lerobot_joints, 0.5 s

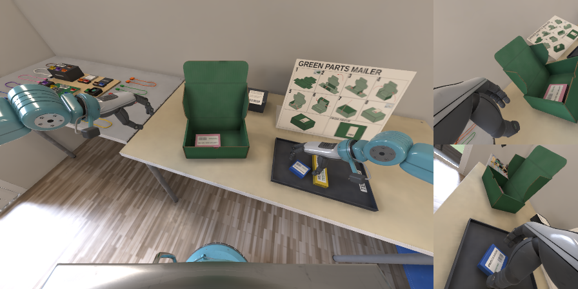R joints 39 81 -50 117 79 -40 -8, 433 -322 850, 0 0 -100, 76 65 0, 73, tips 15 2 125, 21 90 126, 4 90 125. L joints 90 76 -86 122 64 -32 31, 521 241 993, 26 -24 -93, -83 44 -35, 42, tips 15 -19 124, 21 -75 125, 4 -75 125. Torso joints 270. Base. Head 0 52. Camera 158 0 1318, 62 0 -79, 0 -100 0
{"right_j1.pos": 39.1, "right_j2.pos": 80.7, "right_j3.pos": -49.9, "right_j4.pos": 117.1, "right_j5.pos": 78.8, "right_j6.pos": -39.8, "right_j7.pos": -8.2, "right_grip.pos": 76, "right_thumb_x.pos": 15.2, "right_thumb_y.pos": 2.0, "right_thumb_z.pos": 124.8, "right_index_x.pos": 21.2, "right_index_y.pos": 90.2, "right_index_z.pos": 125.5, "right_middle_x.pos": 4.3, "right_middle_y.pos": 89.7, "right_middle_z.pos": 125.3, "left_j1.pos": 89.6, "left_j2.pos": 75.8, "left_j3.pos": -85.6, "left_j4.pos": 121.7, "left_j5.pos": 64.2, "left_j6.pos": -32.2, "left_j7.pos": 31.4, "left_grip.pos": 43, "left_thumb_x.pos": 15.0, "left_thumb_y.pos": -18.5, "left_thumb_z.pos": 124.2, "left_index_x.pos": 21.1, "left_index_y.pos": -75.1, "left_index_z.pos": 125.3, "left_middle_x.pos": 4.1, "left_middle_y.pos": -75.1, "left_middle_z.pos": 125.3, "t1.pos": 270.3, "forward.pos": 0.0, "left.pos": 0.0, "turn_left.pos": 0.0, "pan.pos": 0.1, "tilt.pos": 51.8}

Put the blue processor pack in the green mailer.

{"right_j1.pos": 36.6, "right_j2.pos": 78.2, "right_j3.pos": -51.5, "right_j4.pos": 114.4, "right_j5.pos": 75.3, "right_j6.pos": -36.5, "right_j7.pos": -8.2, "right_grip.pos": 65, "right_thumb_x.pos": 15.2, "right_thumb_y.pos": 7.0, "right_thumb_z.pos": 124.8, "right_index_x.pos": 21.2, "right_index_y.pos": 85.7, "right_index_z.pos": 125.5, "right_middle_x.pos": 4.3, "right_middle_y.pos": 86.2, "right_middle_z.pos": 125.3, "left_j1.pos": 89.6, "left_j2.pos": 75.8, "left_j3.pos": -85.6, "left_j4.pos": 121.7, "left_j5.pos": 64.2, "left_j6.pos": -32.2, "left_j7.pos": 31.4, "left_grip.pos": 43, "left_thumb_x.pos": 15.1, "left_thumb_y.pos": -18.4, "left_thumb_z.pos": 124.2, "left_index_x.pos": 21.1, "left_index_y.pos": -74.7, "left_index_z.pos": 125.3, "left_middle_x.pos": 4.1, "left_middle_y.pos": -75.3, "left_middle_z.pos": 125.3, "t1.pos": 270.3, "forward.pos": 0.0, "left.pos": 0.1, "turn_left.pos": 0.0, "pan.pos": 0.1, "tilt.pos": 51.8}
